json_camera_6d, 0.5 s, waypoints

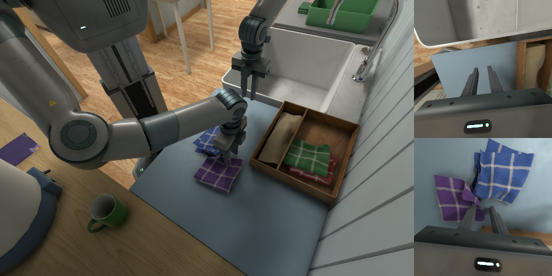R 87 65 745, 11 58 81, 55 -71 44, 40. L 168 -173 833, 11 59 80, 83 39 -40, 27. Base. Camera 669, -11 -58 -81
{"right": {"position": [0.087, 0.065, 0.745], "rotation": [-0.829, -0.397, 0.394, 0.549, -0.713, 0.436], "gripper": 0.040}, "left": {"position": [0.168, -0.173, 0.833], "rotation": [0.550, -0.708, 0.443, 0.828, 0.393, -0.400], "gripper": 0.027}, "base": [0.000, 0.000, 0.000]}

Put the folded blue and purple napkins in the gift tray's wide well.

{"right": {"position": [0.095, 0.054, 0.744], "rotation": [-0.788, -0.447, 0.424, 0.607, -0.682, 0.407], "gripper": 0.040}, "left": {"position": [0.168, -0.173, 0.833], "rotation": [0.550, -0.708, 0.443, 0.828, 0.392, -0.400], "gripper": 0.027}, "base": [0.000, 0.000, 0.000]}
